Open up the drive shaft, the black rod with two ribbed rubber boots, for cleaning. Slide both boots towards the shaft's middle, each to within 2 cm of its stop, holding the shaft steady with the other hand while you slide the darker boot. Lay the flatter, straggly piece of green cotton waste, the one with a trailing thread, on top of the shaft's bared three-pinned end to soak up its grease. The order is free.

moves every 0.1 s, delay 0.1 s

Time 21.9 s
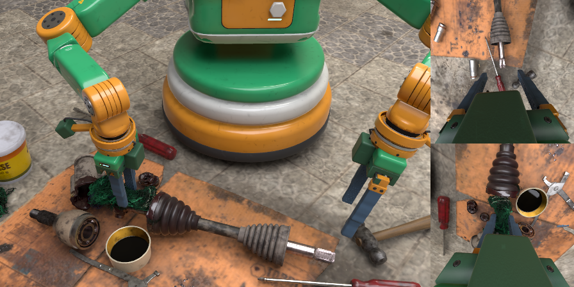C541 R458644377496599510471509405027e434581415 L551630354475596491528516595070e593572403

hold
R500500500500500500523
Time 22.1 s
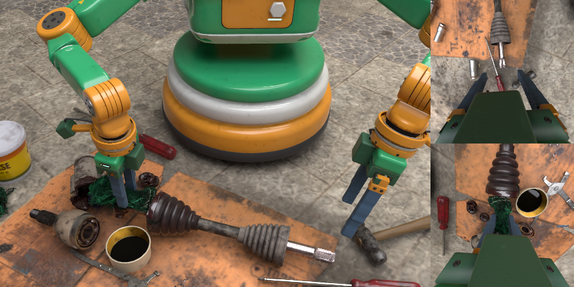C541 R458644377496599510471509405028e434581415 L551630354475596491528516595070e593572403

hold
hold
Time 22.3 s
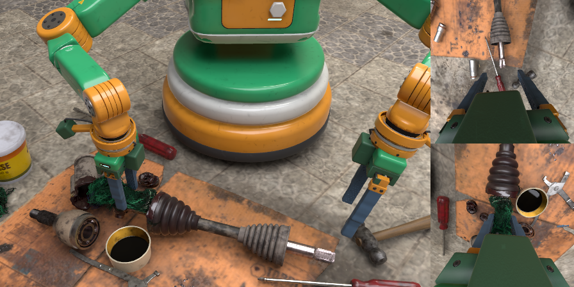C541 R458644377496599510471509405050e434581415 L551630354475596491528516595070e593572403

hold
R500499500500500500512
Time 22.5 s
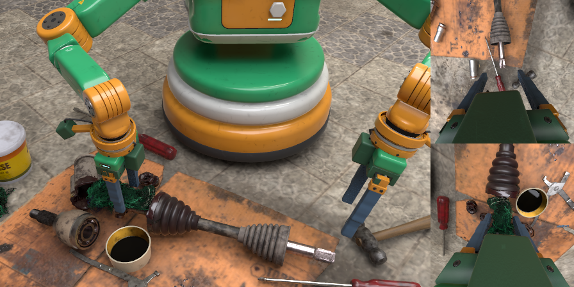C541 R458644377496599510471509405050e434581415 L551630354475596491528516595070e593572403

hold
R500494500500500500508
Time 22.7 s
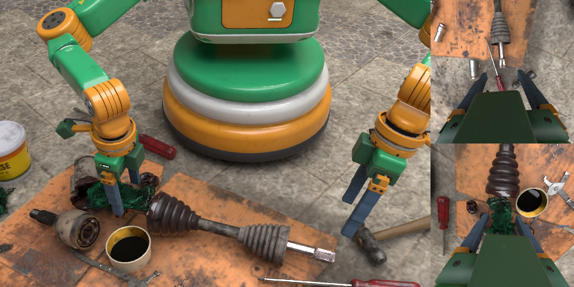C541 R458644377496599510471509405062e434581415 L551630354475596491528516595070e593572403

R500487499
R502480499
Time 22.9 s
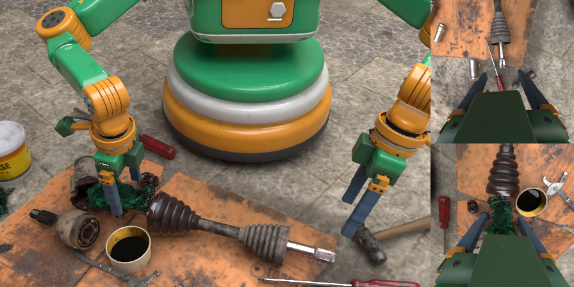C541 R458640377496599510471509405070e434580415 L551630354475596491528516595070e593572403

R504474501
R507469505
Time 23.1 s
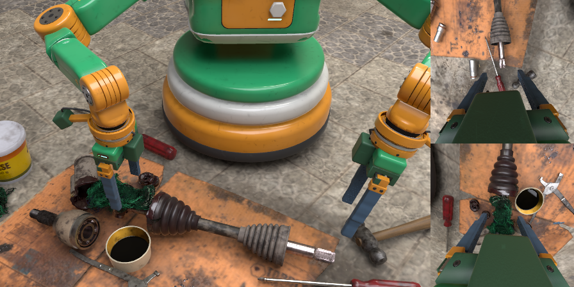C541 R459634377496599510471509405070e434578415 L551630354475596491528516595070e593572403

R512465511e497483496
R513466514500500500503e496480497
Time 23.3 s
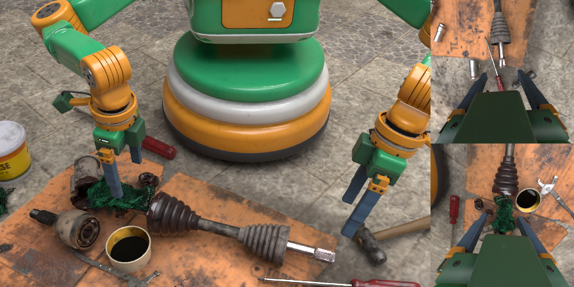C541 R461628379496599510471508405070e433575414 L551630354475596491528516595070e593572403

R511472513e498483497
R508482509e500489497
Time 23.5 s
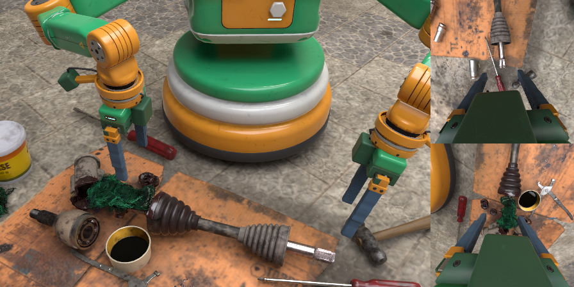C541 R464621382496600509471507405073e432571414 L551630354475596491528516595070e593572403

R503492504502500500500
hold
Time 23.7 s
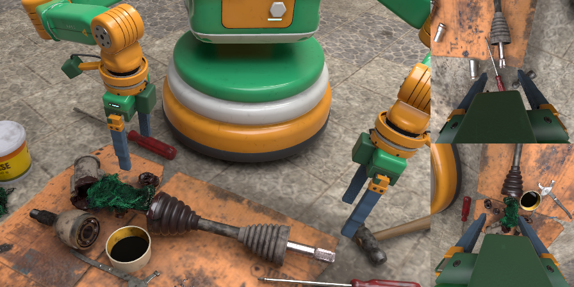C541 R464619383496599510471508405073e432570413 L551630354475596491528516595070e593572403

hold
R501500501
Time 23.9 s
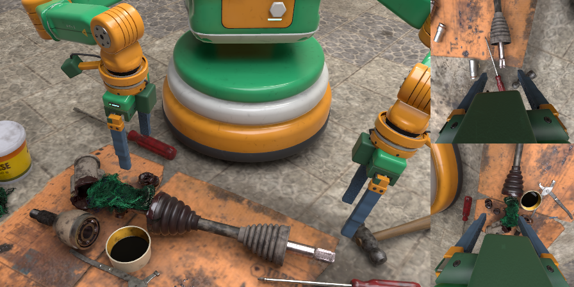C541 R464619383496599510471509405073e432570413 L551630354475596491528516595070e593572403

hold
hold
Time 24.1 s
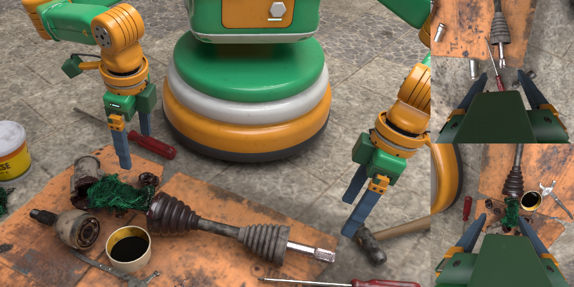C541 R465619383496599510471509405073e432570413 L551630354475596491528516595070e593572403

hold
hold
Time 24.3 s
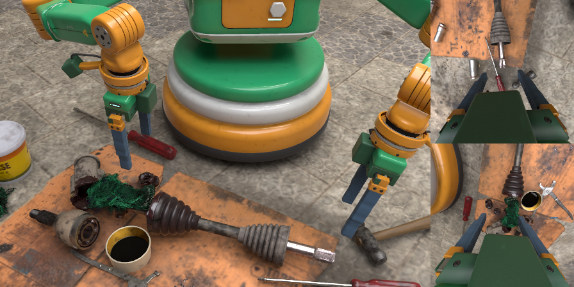C541 R465619383496599510471509405073e432570413 L551630354475596491528516595070e593572403

hold
hold
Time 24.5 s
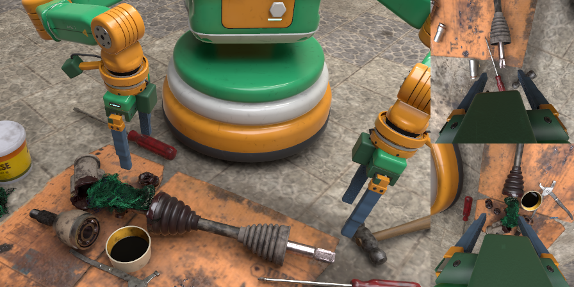C541 R465619383496599510471509405073e432570413 L551630354475596491528516595070e593572403

hold
hold
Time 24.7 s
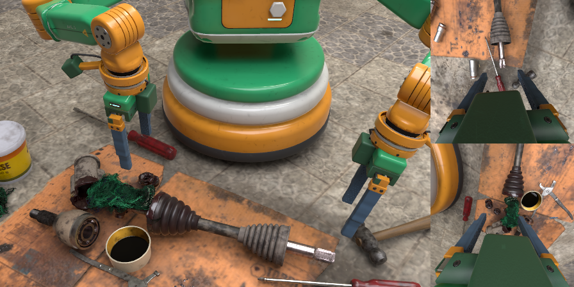C541 R465619383496599510471509405073e432570413 L551630354475596491528516595070e593572403

done
